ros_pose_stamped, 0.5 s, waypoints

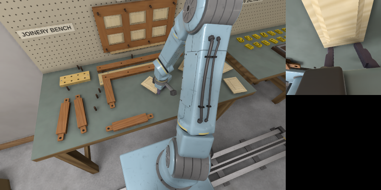R 435 -77 16, 0 0 -100, 53 -85 0, 48. Base. Camera 9 162 634, 56 -19 -80, -31 -95 0
pose: {position: {x: 0.4349, y: -0.0767, z: 0.0162}, orientation: {x: 0.962, y: 0.274, z: -0.002, w: 0.001}}
gripper: {position: 0.0480}
base: {forward: 0.0000, left: 0.0000, turn_left: 0.000}

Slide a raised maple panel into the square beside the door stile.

pose: {position: {x: 0.4893, y: -0.0635, z: 0.0161}, orientation: {x: 0.889, y: 0.458, z: -0.003, w: 0.002}}
